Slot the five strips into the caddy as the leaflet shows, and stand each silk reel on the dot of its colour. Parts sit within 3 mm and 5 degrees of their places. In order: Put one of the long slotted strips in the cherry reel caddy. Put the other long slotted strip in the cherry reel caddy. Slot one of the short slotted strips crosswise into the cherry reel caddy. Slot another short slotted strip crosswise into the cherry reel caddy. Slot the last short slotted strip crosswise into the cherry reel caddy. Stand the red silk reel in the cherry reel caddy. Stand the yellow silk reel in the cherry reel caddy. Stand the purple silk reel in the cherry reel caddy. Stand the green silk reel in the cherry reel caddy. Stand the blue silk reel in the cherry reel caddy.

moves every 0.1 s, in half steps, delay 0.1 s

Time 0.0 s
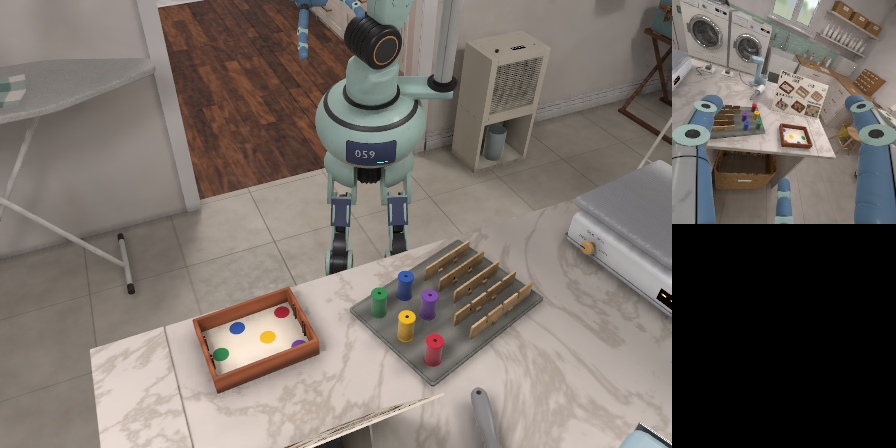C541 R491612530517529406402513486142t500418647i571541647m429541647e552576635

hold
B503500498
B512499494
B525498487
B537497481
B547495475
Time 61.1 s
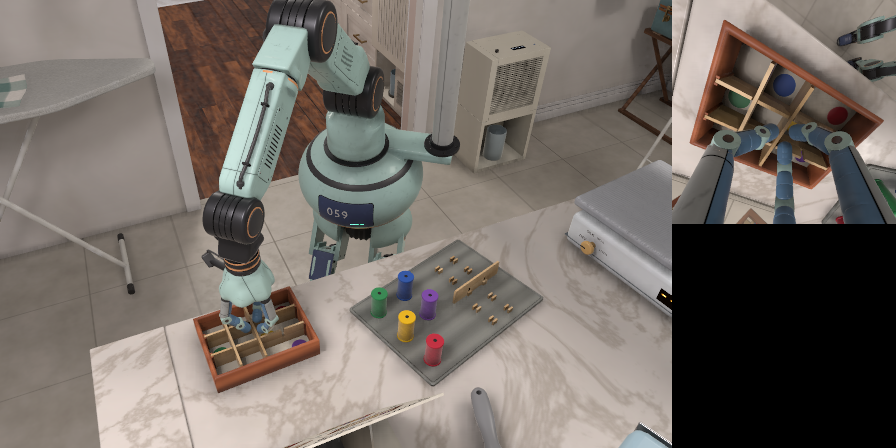C541 R460709423501600498591500541015t500484646i513508646m487508646e486601494

R500490500
Ri501500500
R500498500
hold
Rt500499500
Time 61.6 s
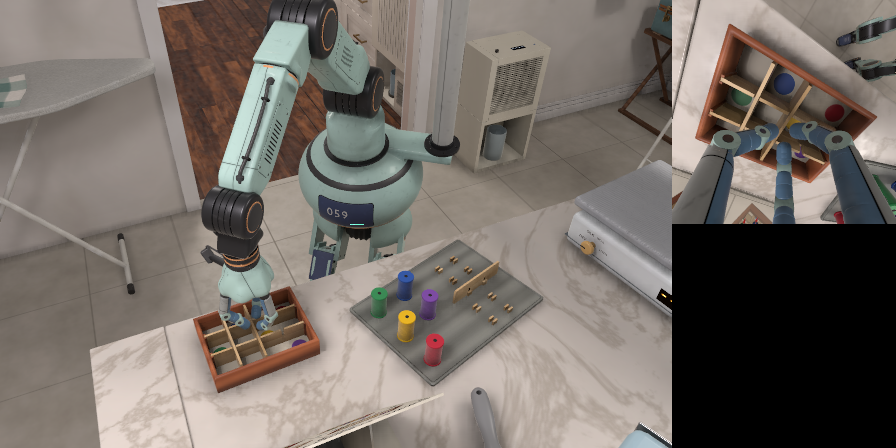C541 R460707423501600498591500541016t500484646i514508647m486508646e486600495

hold
R502500500t500494500i504503500m495503500
R508490502498502502500
R519480506493506503500
R542476513485514503500i502501500
R561476519479520504500
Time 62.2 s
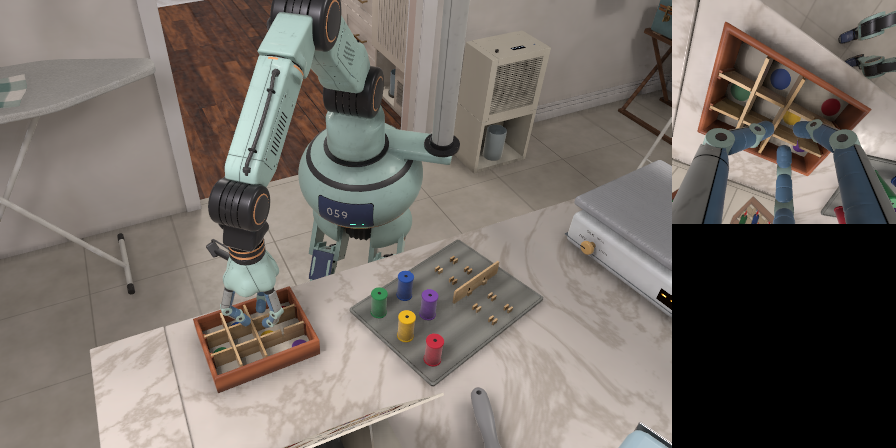C541 R465704424500600492593503536027t500478646i518511647m482511646e489595499

R571476523477524503500
R573482524475526501500
R575486524474526497500
R575486524475524495500
R573488524475522491500
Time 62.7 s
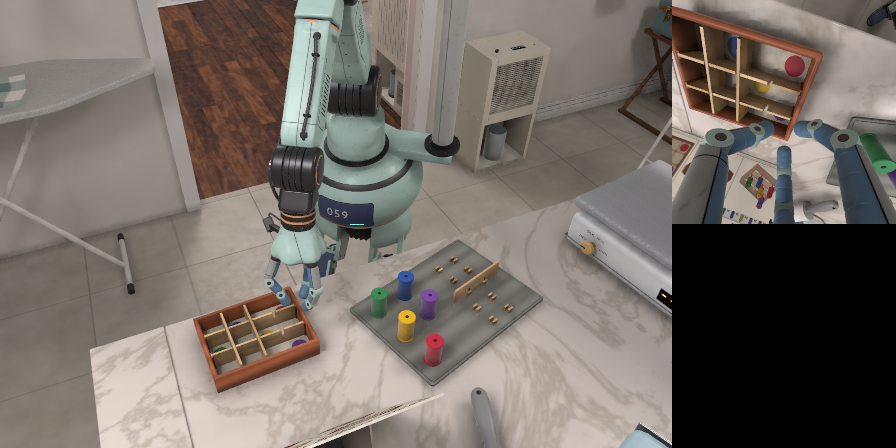C541 R485699430495595469599509512027t500478646i519511647m481511646e499583514

R575490524474522488500
R573492524477522485500
R573494524478520481500
R577494523482522478500
R581492523487522475500
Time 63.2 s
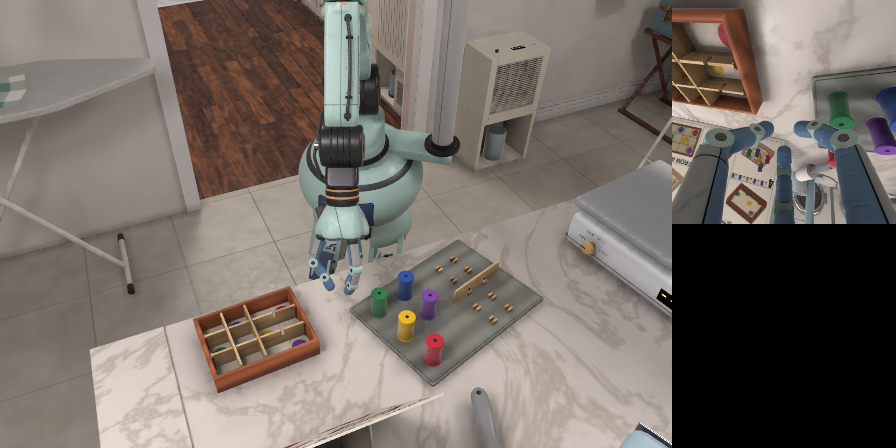C541 R505696436501587450599493490027t500478646i519511647m481511646e505577525

R586492520496520472500
R590494519504522472500
R589494515511520476500
R588494511519520479500
R582496509524520483500
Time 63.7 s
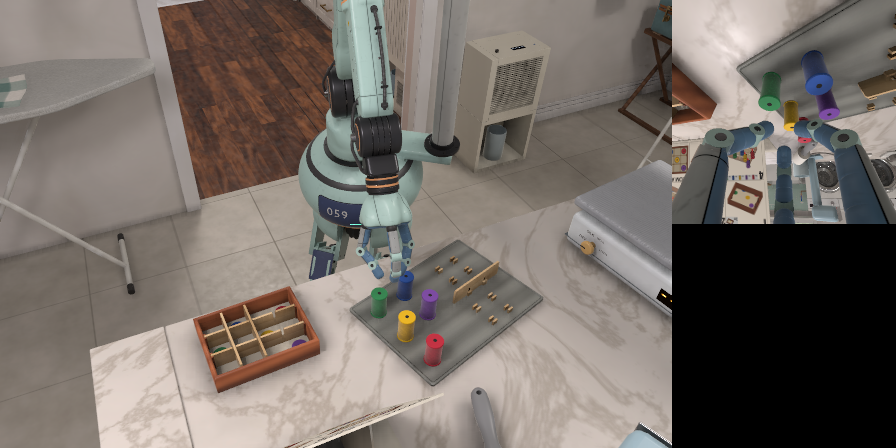C541 R528694441511588453591473470027t500478646i519511647m481511646e508576528

R577498512528520485500
R576498516529520490500
R574496518530520494500
R572498519529522496500
R571500521529522498500
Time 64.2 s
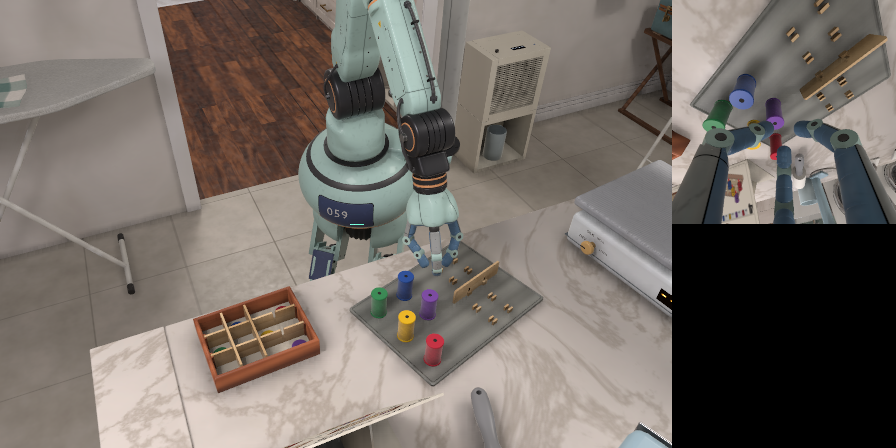C541 R549694446511596475580477445027t500478646i519511647m481511646e515578523

R570502525526524502500
R570504527525524505500
R566508524523522509500
R559510519521520509500
R541512511515514507500
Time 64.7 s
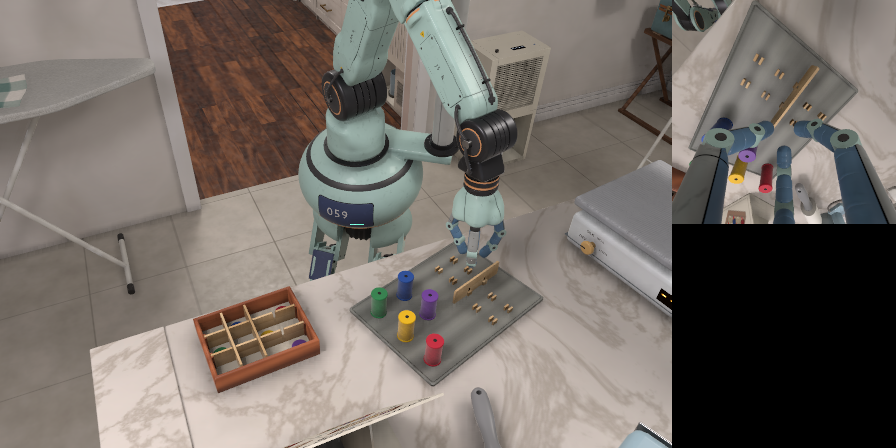C541 R566695453503600494568494427027t500478646i519511647m481511646e523582517

R523514507509508504500
R509512504
R504510501
R500508498500500500500
R500504498
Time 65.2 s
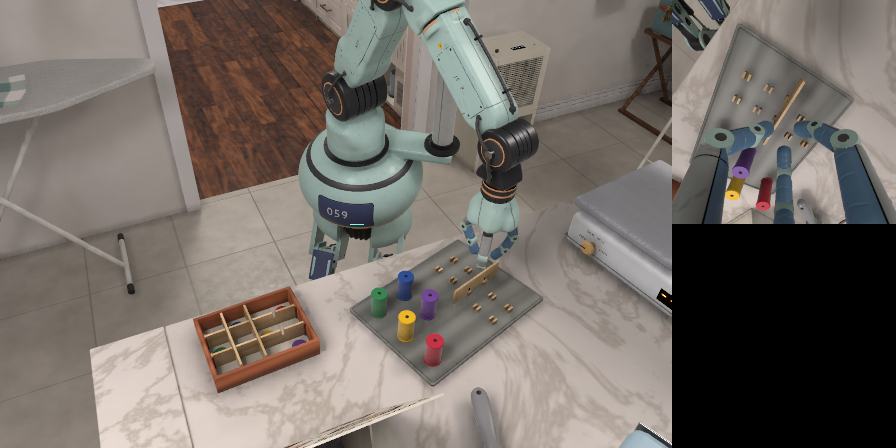C541 R570699454500600500564500423027t500478646i519511647m481511646e529586512

hold
hold
R500510500
R500522500
R498538498
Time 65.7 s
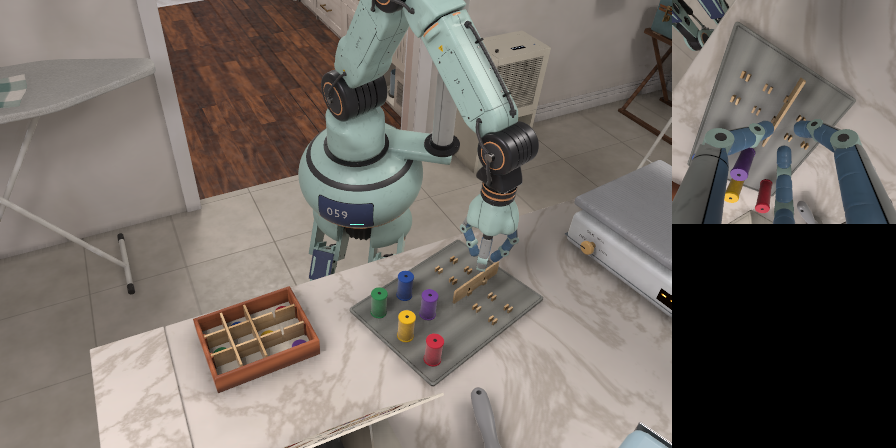C541 R570701454500600500564500423027t500478646i519511647m481511646e529587511

R498548498
R498548500
R500542502
R500528502
R500516502
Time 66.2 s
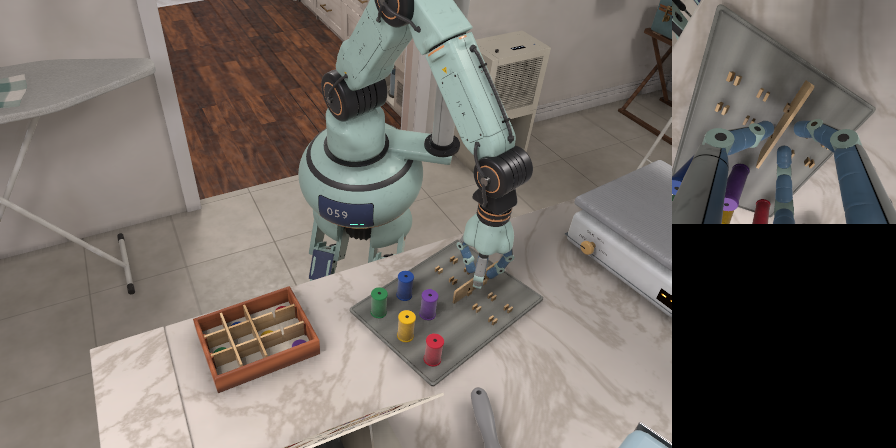C541 R570712454500600500564500423027t500478646i519511647m481511646e532591506

R498508500
hold
R500500500
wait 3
Rt500504500i496497500m504498500
hold
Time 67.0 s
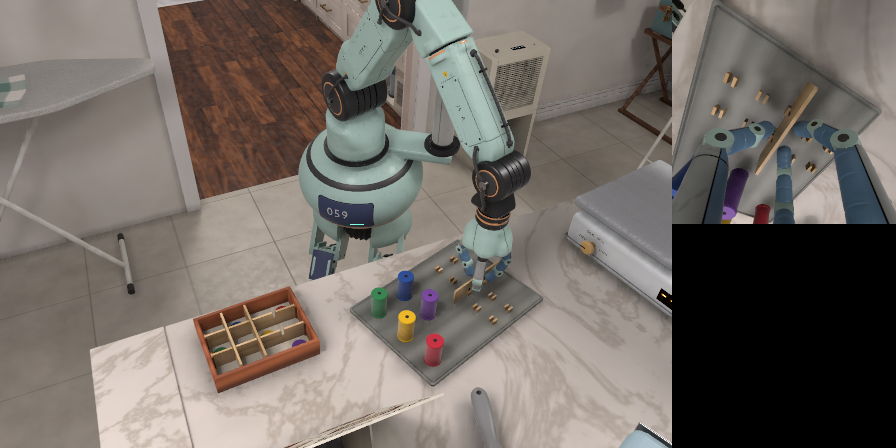C541 R570713454500600500564500423027t500478646i519511647m481511646e532591505

Rt500504500i496497500m504498500
Rt500504500i495498500m504497500
Rt500504500i495498500m504497500
Rt500504500i495498500m504497500
Rt500504500i495497500m504498500
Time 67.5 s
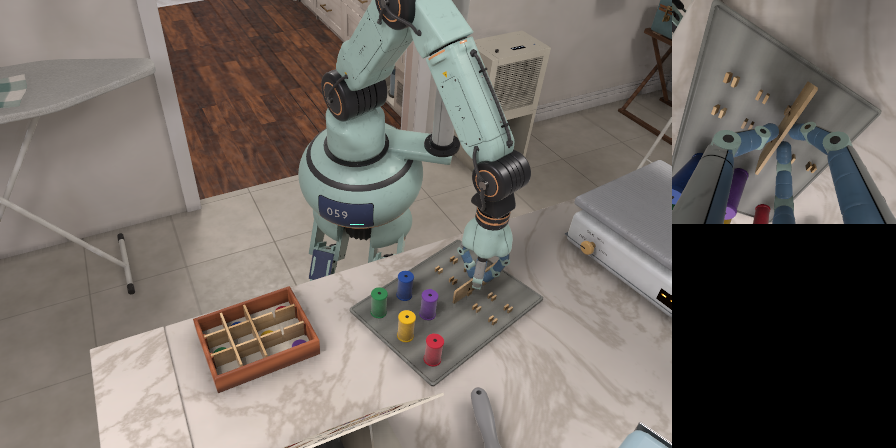C541 R570713454500600500564500423012t500486646i511507647m488507647e532591505

Rt500504501i495497500m504498500
Rt500504501i495497500m504498500
Rt500499500i495496499m505497500
Rt500507496i492494495m507495496
R500500500t500520488i478486482m521487483
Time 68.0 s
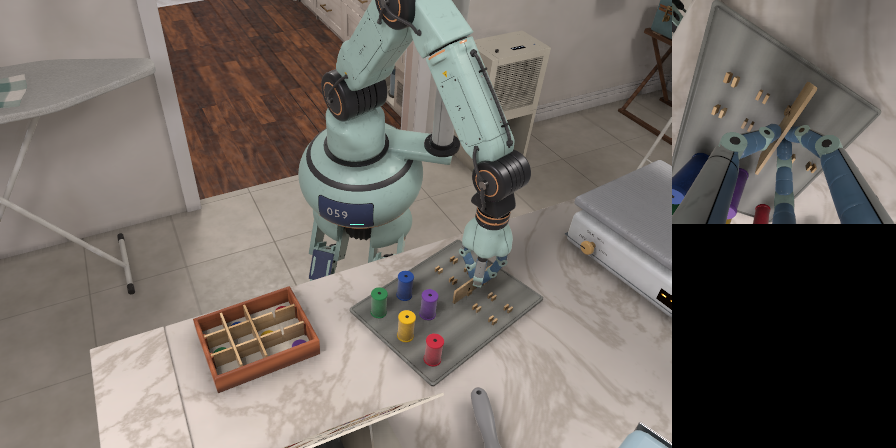C541 R570713454500600500564500423003t500487647i506504647m493504647e532591505

Rt500532479i467480467m533481468
Rt500533476i464479461m535480463
R500494500
R500482500
R494464499497498497500
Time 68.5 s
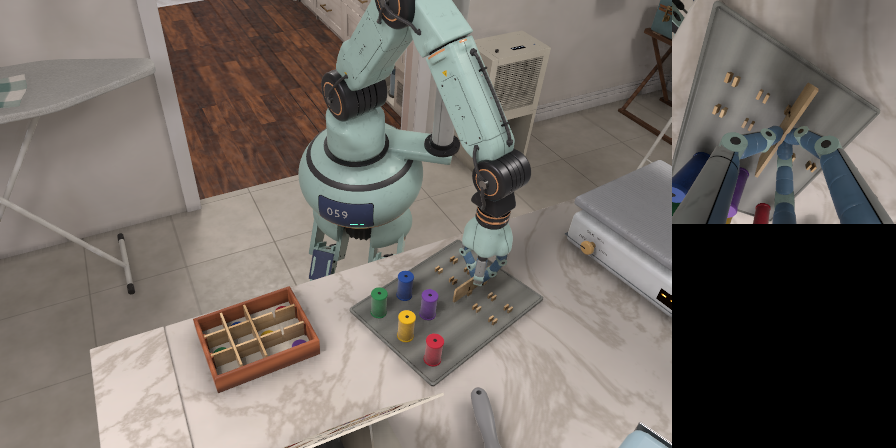C541 R570711454500600500564500423000t500491646i504504646m495504645e532591506

R482448496493494494500
R465442491488488491500
R448448483480480490500
R441460479475476491500
R440468477475476495500
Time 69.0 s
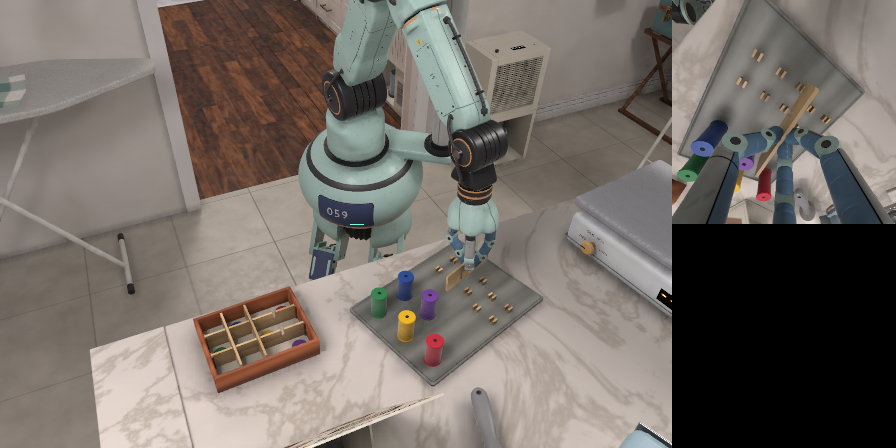C541 R560698450509599486573484434000t500491646i504504646m495504645e520581518

R439476479474478497500
R439480479472478498500
R437482480469478502500
R436486482471480504500
R438488485472480508500
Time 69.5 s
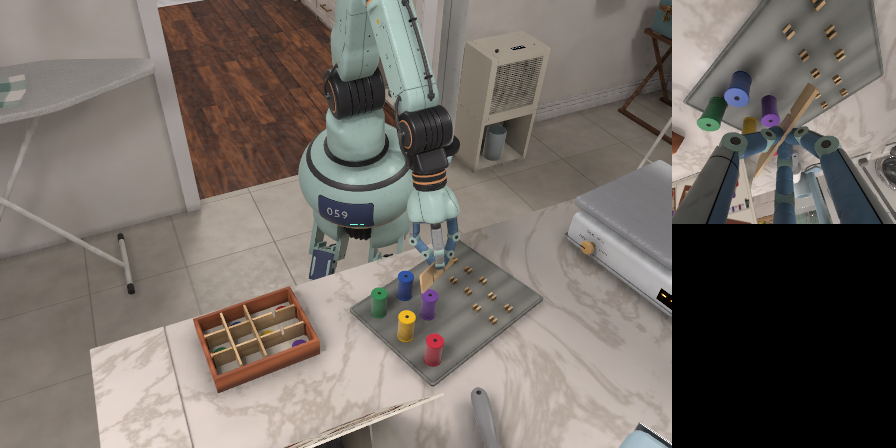C541 R543692444515592463585469457000t500491646i504504646m495504645e511576528

R435490486471480510500
R433490488472480515500
R429490489475480519500
R424492490483480523500
R418494491490480527500
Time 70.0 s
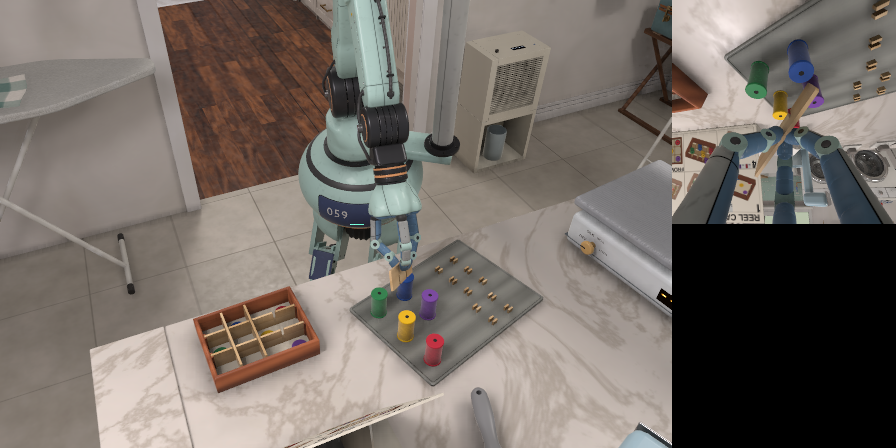C541 R526690441512583446594473480000t500491646i504504646m495504645e508575533

R416496490498480528500
R419496487508480528500
R424496484515478526500
R428498481520480521500
R433502479522480519500
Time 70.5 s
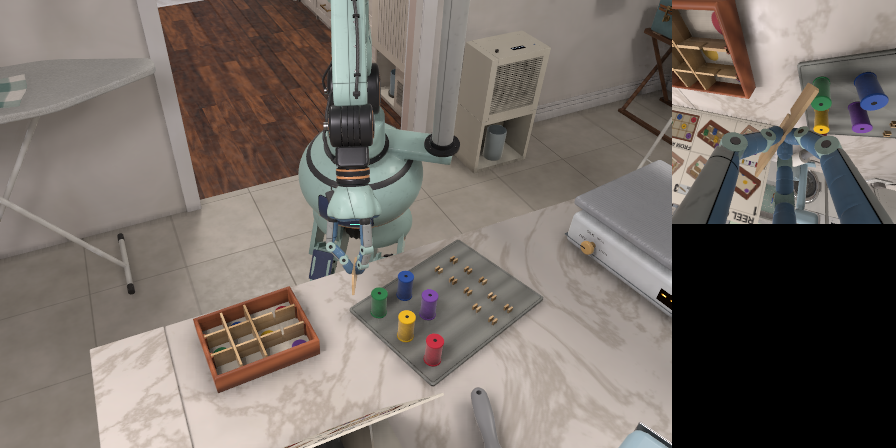C541 R503689437501588453600499501000t500491646i504504646m495504645e505575531

R433502479525478518500
R433504479526478514500
R433508479527478510500
R433512479527476508500
R433514479525474505500
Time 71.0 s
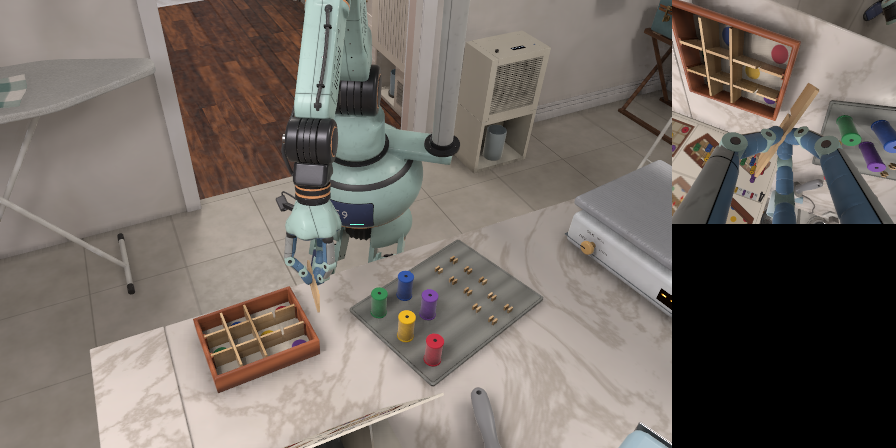C541 R487690432498596473597508521000t500491646i504504646m495504645e501579521

R435522480524476501500
R441530481521478498500
R454534486517482497500
R475532493511490498500
R491526496506496499500
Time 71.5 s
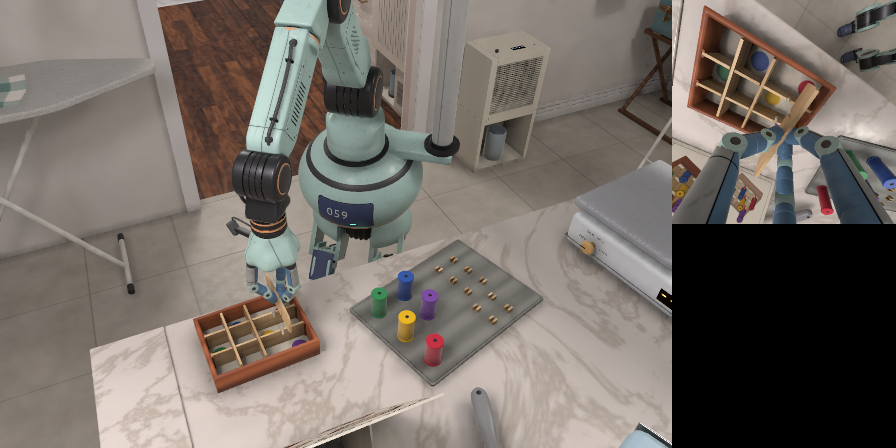C541 R471698428502600493591501542000t500491646i504504646m495504645e493590505

R498516500
R500510500
hold
R500502500
hold
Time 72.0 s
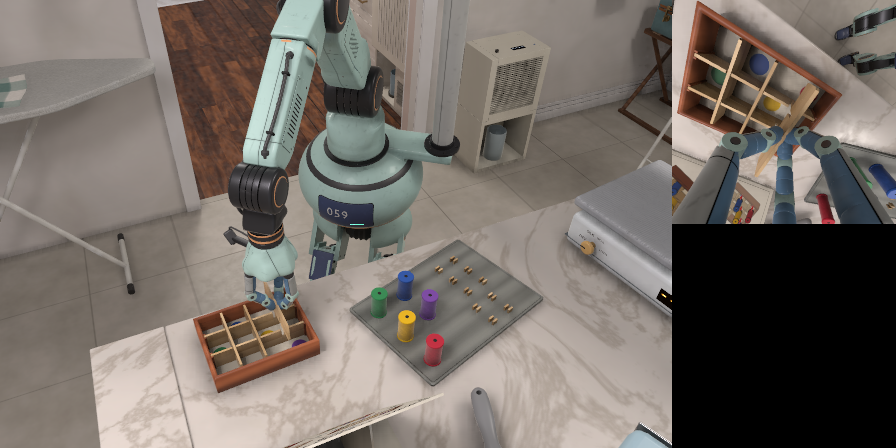C541 R471701428502600495591500542000t500491646i504504646m495504645e491592502

hold
R500508500502498500500
R500514498
R500514498502498500500
R500512500
R500510500
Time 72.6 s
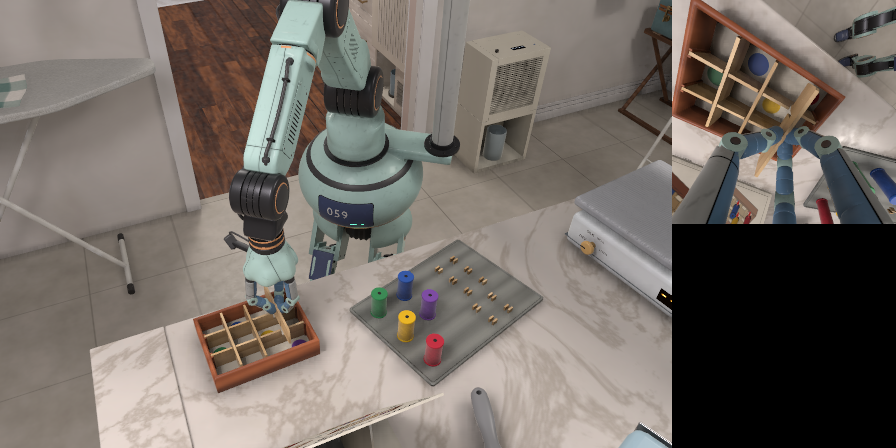C541 R471704428502600496590500544000t500491646i504504646m495504645e491594500

R500508500
R500506502
R499504506
R499502504502500500500
R500504500504500501500
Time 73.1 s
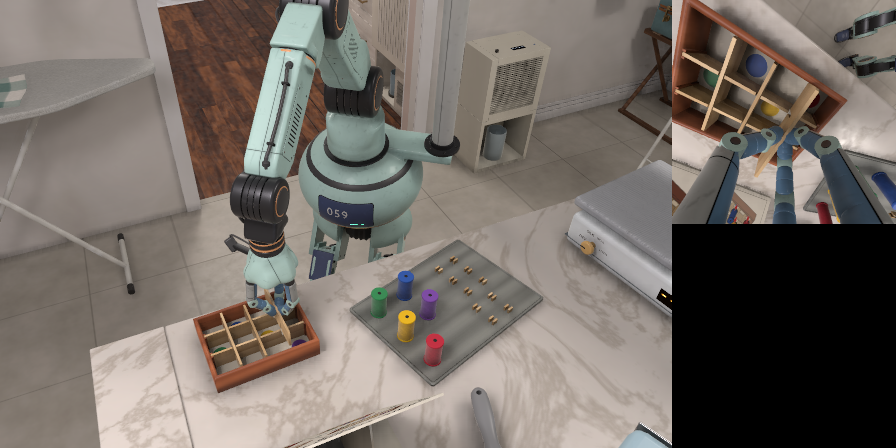C541 R471705428502600497590500544000t500491646i504504646m495504645e491594500

R500506498506500501500
R500508498505500503500
R500510498503500503500
R502512498504500501500
R502518498
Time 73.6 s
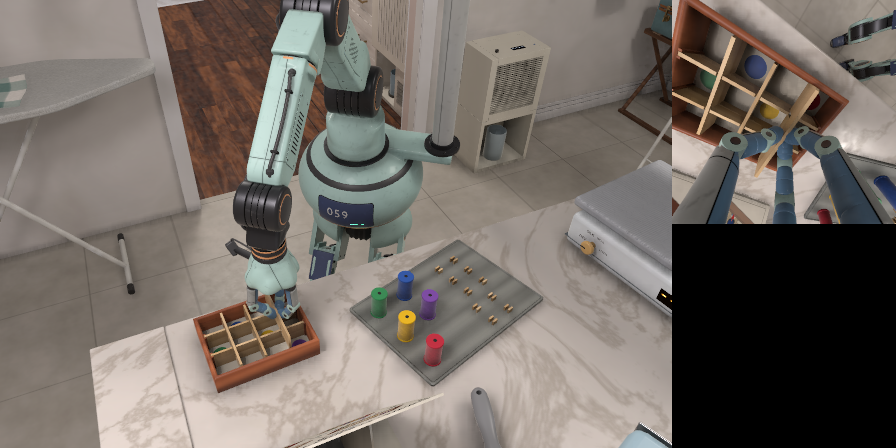C541 R471708428500600501590499544000t500491646i504504646m495504645e491597497

R500522498
R500522500
R500518500
R500514500
R500510500
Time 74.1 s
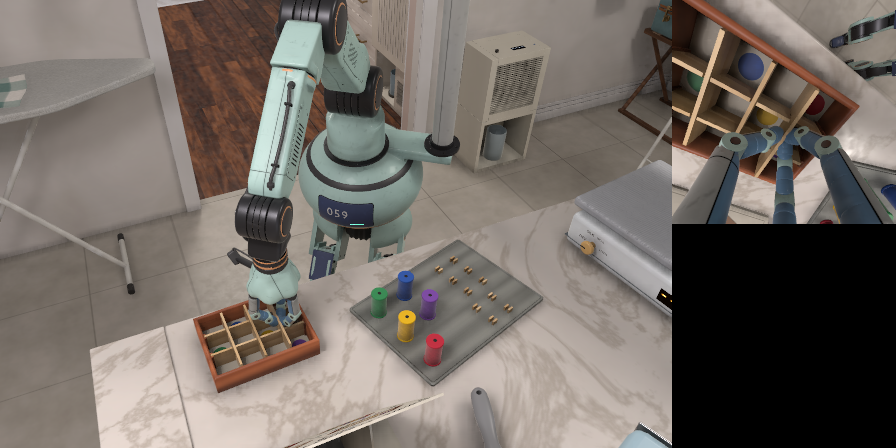C541 R471713428500600501590499544000t500491646i504504646m495504645e490599494

R500506500
hold
hold
R500500500t500517490i480487484m520488485
R500498500t500499500i499500500m501500500
R500496500t500498500i502501500m498501500
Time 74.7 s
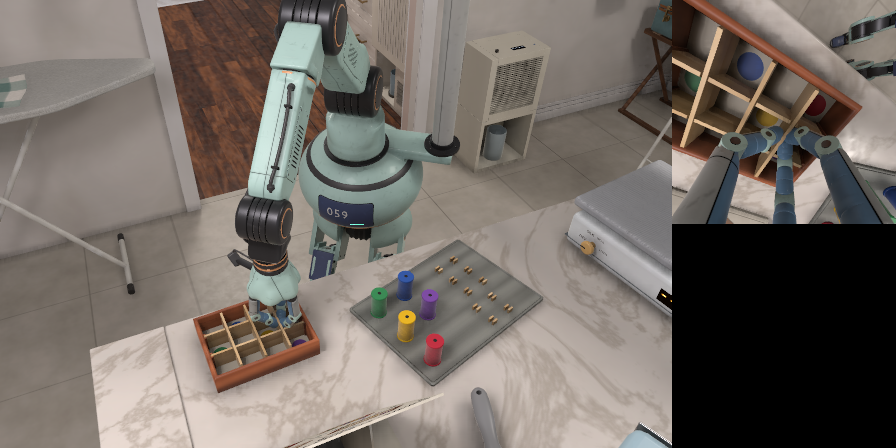C541 R471713428500600501590499544000t500490646i505505646m494505646e490599494

R500492500t500496500i503502500m497502500
R500488500i503501499m497501499
R500482500
R500478500i502501500m498501500
R500480500i504501501m498501501
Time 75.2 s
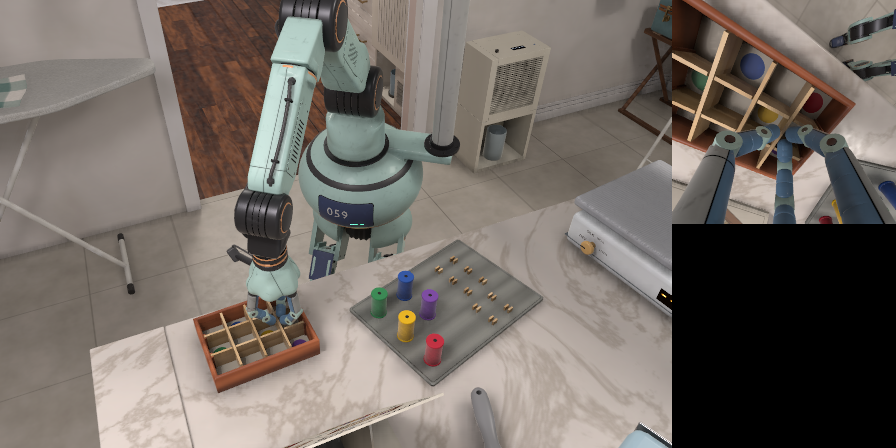C541 R471710428500600501590499544008t500486646i508507646m491506645e491598496

R500486500m497501501
Ri503501501
Ri502500500
R500500500t500499501
Ri501500500
hold
R500498498t500494500i506503500m494503500
